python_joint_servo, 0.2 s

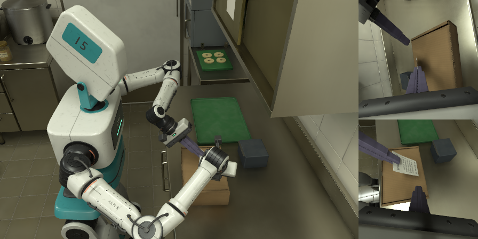R joints 73 37 -59 92 -90 83 -26, 532 -85 999, 12 50 -86, 97 -24 0, 0. L joints 97 24 -95 129 -132 89 17, 466 22 1010, 71 -13 -69, -70 -4 -71, 0. Torso joints 359. Base. Camera 399 -917 1916, -2 79 -61, 100 2 0
right.servo_j([1.280, 0.646, -1.030, 1.605, -1.565, 1.446, -0.448])
right.gripper.move(0.000)
left.servo_j([1.702, 0.419, -1.661, 2.251, -2.301, 1.551, 0.295])
left.gripper.move(0.000)
torso.move(0.359)
base.move(0.000, 0.000, 0.000)

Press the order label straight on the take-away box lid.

right.servo_j([1.280, 0.628, -1.038, 1.606, -1.577, 1.439, -0.432])
left.servo_j([1.667, 0.403, -1.697, 2.285, -2.355, 1.572, 0.346])
